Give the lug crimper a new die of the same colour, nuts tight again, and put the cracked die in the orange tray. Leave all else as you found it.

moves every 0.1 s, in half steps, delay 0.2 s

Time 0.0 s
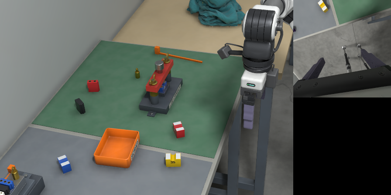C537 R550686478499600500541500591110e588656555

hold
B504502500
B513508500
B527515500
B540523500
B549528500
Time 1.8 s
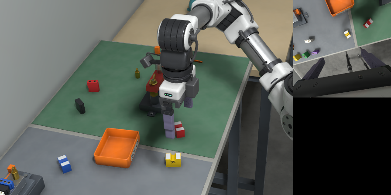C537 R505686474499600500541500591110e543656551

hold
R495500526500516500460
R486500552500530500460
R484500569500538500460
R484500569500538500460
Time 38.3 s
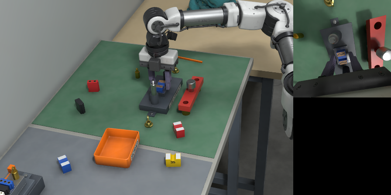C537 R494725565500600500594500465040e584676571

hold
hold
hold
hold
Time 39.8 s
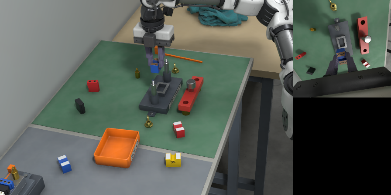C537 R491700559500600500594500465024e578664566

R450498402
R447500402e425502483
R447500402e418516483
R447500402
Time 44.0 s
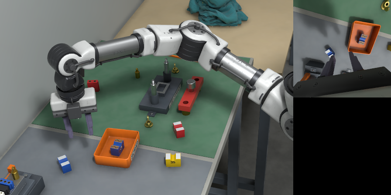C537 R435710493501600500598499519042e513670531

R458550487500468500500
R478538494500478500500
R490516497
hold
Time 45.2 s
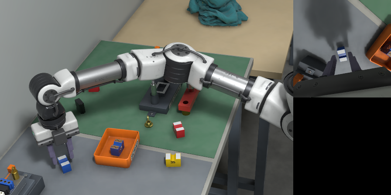C537 R425728489500600500590500543036e507680527

hold
hold
R500498500500500500464
hold
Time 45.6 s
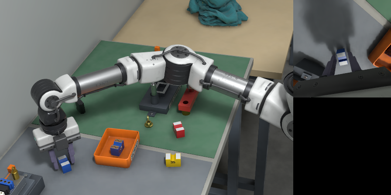C537 R425730490500600500590500543036e507681527

hold
hold
hold
hold
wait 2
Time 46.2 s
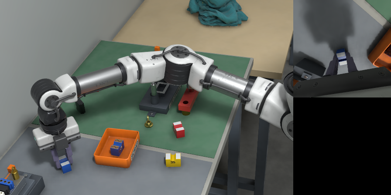C537 R425730490500600500590500543024e507681527

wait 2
R500464500500502500500
R500426500500506500500
R503392500498512501500
R508386507500518500500
R525394527500520500500
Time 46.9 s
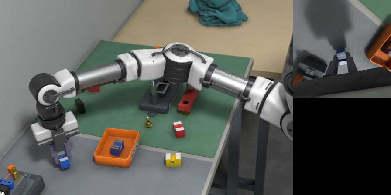C537 R425721490500600500591500541024e507675525

R544412549500522500500
R565446571500522500500
R576476583500522500500
R581496587500520500500
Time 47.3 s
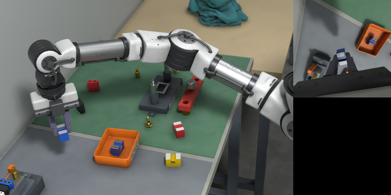C537 R431701496499600500596501527024e515666531

R583500588499520498500
R583500588499522498500
R581500589499522498500
R583502588499520498500
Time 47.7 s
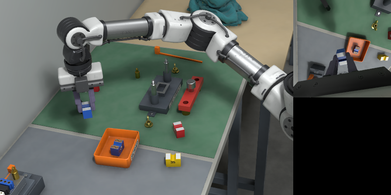C537 R448700514499600500599501513024e532665548

R583502588499520498500
R583500588499522498500
R583500588502522499500
R580500588502520499500
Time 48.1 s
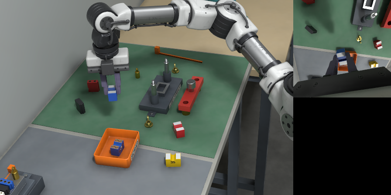C537 R464700532499600499600501498024e551665560

R580500588500520500500
R581500589499522498500
R581504587499522498500e589502516
R569528573500520500500
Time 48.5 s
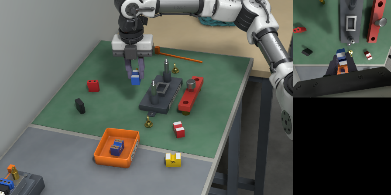C537 R481700550499600500598501483024e570666566

R554556557500520500500
R531576535500516500500
R511576512500512500500
R500552500500506500500
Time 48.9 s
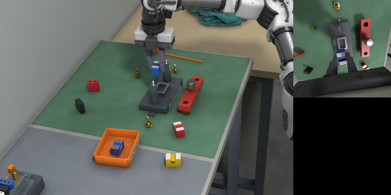C537 R494708564499600499595501468024e583671569

hold
R500500500
hold
hold
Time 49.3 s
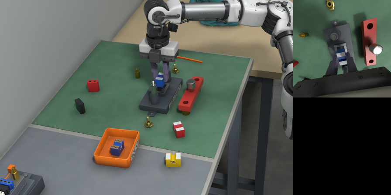C537 R494717564499600500594501465024e584674570

hold
R500514503500502497500
R496528505
R496532505502502499500
R500524503502502499500
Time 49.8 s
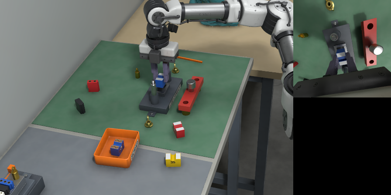C537 R494720565500600500593500464024e583675570

R502520499
R500522500
hold
hold
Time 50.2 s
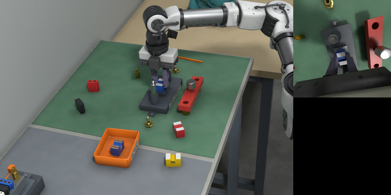C537 R494725565501600500593500463024e583677571

hold
R500502500500500500516
hold
hold
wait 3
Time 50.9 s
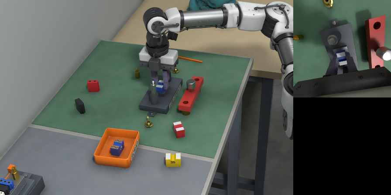C537 R494725565500600500593500463030e583677571

R500486500500500500516
R500456500
R514432495
R536428485500498500500
